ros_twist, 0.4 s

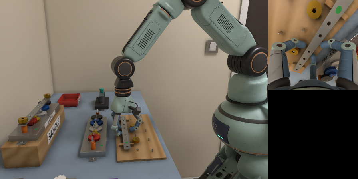R 496 97 863, 0 1 -100, 100 4 0, 43, tips 0 -30 133, 25 15 132, -25 15 132. Base. Camera 507 792 1236, -7 -96 -28, -100 7 1

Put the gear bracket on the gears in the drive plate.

twist: {linear: {x: 0.000, y: 0.000, z: -0.005}, angular: {x: 0.00, y: 0.00, z: 0.00}}
gripper: {position: 0.038}
thumb: {thumb_x: 0.000, thumb_y: 0.005, thumb_z: 0.000}
index: {index_x: -0.010, index_y: -0.006, index_z: 0.001}
middle: {middle_x: 0.010, middle_y: -0.008, middle_z: 0.000}
cmd_vel: {linear: {x: 0.000, y: 0.000}, angular: {z: 0.000}}
